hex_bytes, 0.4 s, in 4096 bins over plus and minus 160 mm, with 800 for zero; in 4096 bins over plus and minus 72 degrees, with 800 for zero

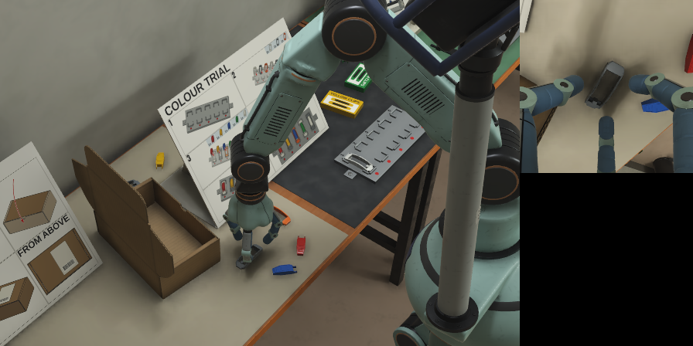R -12 1286 1065, 1 100 1, 78 0 -62, 52, tips 0 -34 146, 30 17 147, -30 17 147. Base. Camera 2131, 0 71 70, 100 0 0

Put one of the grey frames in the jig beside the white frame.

7F8803823800800800A1F800800800800800800800800800800800800
